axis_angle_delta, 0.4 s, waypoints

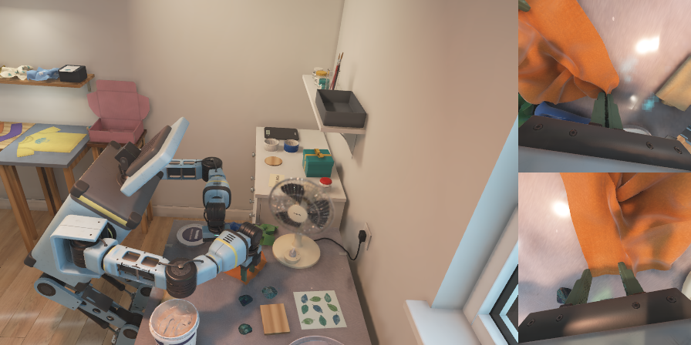R 617 -100 26, 0 0 -100, 49 87 0, 48. L 477 3 39, 0 1 -100, -98 -20 0, 2. Base. Camera 631 -1145 1129, 0 86 -52, 100 3 6

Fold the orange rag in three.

right position: 0.0 0.2 -1.1
left position: 0.0 0.0 0.0; gripper: 0.3
base: 0.0 0.0 0.0
